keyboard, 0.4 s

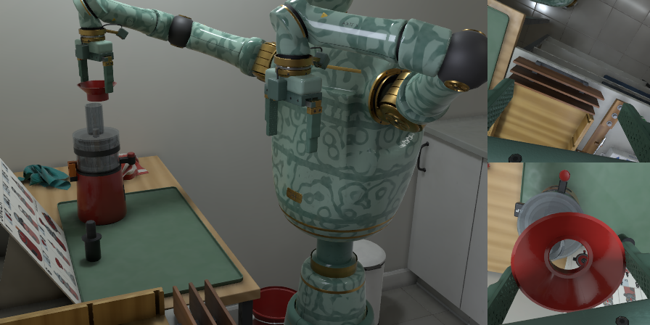R -396 371 1604, 1 100 -1, 73 -1 -68, 104. L 90 341 1065, 0 100 0, 55 0 -84, 110. Base. Camera 775, 0 35 94, 100 -1 0

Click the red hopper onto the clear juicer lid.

R> a18 f22 w19 x10
